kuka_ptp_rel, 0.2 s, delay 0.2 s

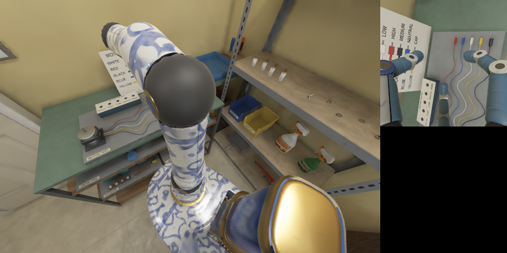R joints -16 -3 -35 104 -40 56 -132, 441 -278 293, 23 -62 -75, -54 56 -63, 74, tips 0 -45 147, 39 22 147, -39 22 147. Torso joints 460. Camera -18 91 624, 34 -48 -81, -82 -58 0

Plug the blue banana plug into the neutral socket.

PTP_REL {A1 -2.27, A2 -0.02, A3 -2.14, A4 0.50, A5 -0.43, A6 -0.33, A7 0.59}
GRIP(73.9)
SET_torso({t1 -17.5})
